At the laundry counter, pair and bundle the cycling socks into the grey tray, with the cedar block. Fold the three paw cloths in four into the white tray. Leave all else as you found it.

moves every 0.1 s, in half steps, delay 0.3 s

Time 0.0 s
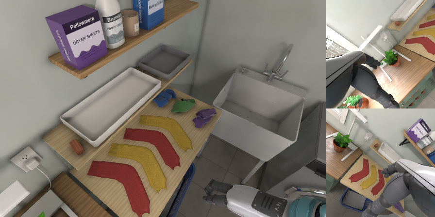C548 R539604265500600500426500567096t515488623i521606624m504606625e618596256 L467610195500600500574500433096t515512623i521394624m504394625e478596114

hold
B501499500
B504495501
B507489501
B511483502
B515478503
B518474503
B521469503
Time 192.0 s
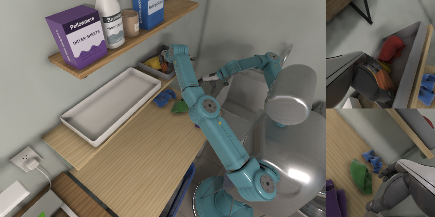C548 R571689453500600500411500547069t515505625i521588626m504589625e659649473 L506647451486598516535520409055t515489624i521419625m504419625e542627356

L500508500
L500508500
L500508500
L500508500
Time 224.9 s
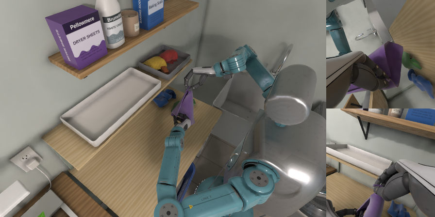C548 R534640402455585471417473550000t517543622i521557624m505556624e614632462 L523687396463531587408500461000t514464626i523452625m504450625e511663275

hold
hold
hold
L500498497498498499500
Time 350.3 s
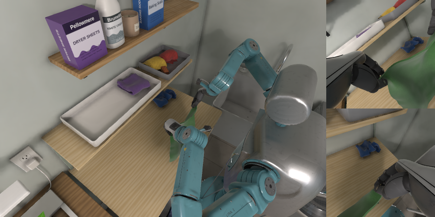C548 R545672402458585469512540591000t517545622i521554624m504555624e607618449 L516672359502597524567517428000t515460623i521445625m504448624e521636258

R477528515502502501500 L477528515502500501500
R477528515 L477528515502500504500
R479528516502500501500 L477528515502498504500
R479528516500502503500 L477528515502498504500
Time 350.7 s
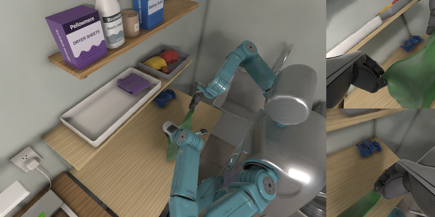C548 R542678404457585470513539591000t517545622i521554624m504555624e605621450 L513678361501597524566518427000t515460623i521445625m504448624e520639258

R476526516502502504500 L476526516503498503500
R476526516503502503500 L476526516503496503500
R476524516503502503500 L476524516502496504500
R473524516503502503500 L474524518502496504500i499513495
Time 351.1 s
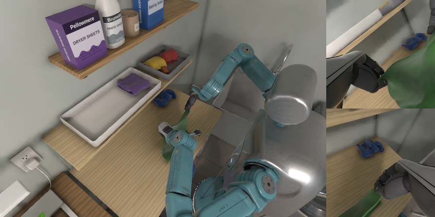C548 R537684408455584471513539591000t517545622i521554624m504555624e603625450 L508684365498597526566520428000t515460623i521445625m504448624e518641261

R474524518503502503500 L474524518502496504500
R476524516503502503500 L476524516502496504500e490502521
R476524516503502503500 L476524516502494504500
R476524516503502503500 L474524518502494504500
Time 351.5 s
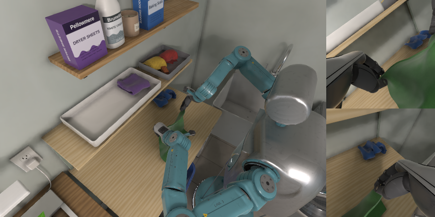C548 R531689411454585473514537592000t517545622i521554624m504555624e600628450 L502689368495596527568523430000t515460623i522445625m504448624e516643264

R473522516503502503500 L474524518503494503500
R473524516503502503500 L474524518503496503500
R474524518503502503500 L474524515502496504500
R476524516503502503500 L476524516502496504500
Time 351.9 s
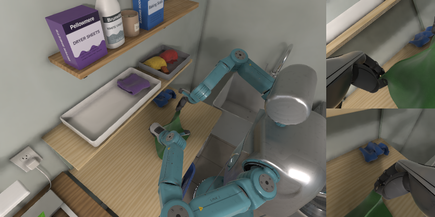C548 R525694415452584476514535593000t517545622i521554624m504555624e598632449 L496695372492596528570525433000t515460623i522445625m504448624e514644269

R477522515503502503500 L479520516502496504500
R481518513503502503500 L481518513502496504500
R487512510 L487514510
R492508506502500501500 L492508506502498501500
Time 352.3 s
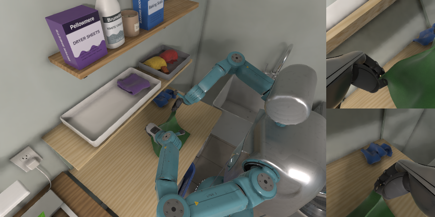C548 R520700419451584478515533593000t517545622i521554624m504555624e596635448 L491700376489595529571528436000t515460623i522445625m504448624e511647273

R496504502502500501500
hold
hold
hold
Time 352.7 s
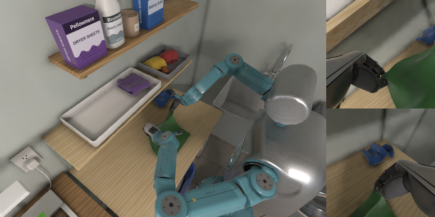C548 R517702421450584480515532593000t517545622i521554624m504555624e594638447 L488702378487595529572530437000t515460623i522445625m504448624e510649276

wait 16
R503502500 L501502498
R505506497 L504506495502500501500
R509510492502502501500 L509512489502500504500
R515516489 L513516488502502504500
R519520487502502504500e497502497 L517520486505504504500
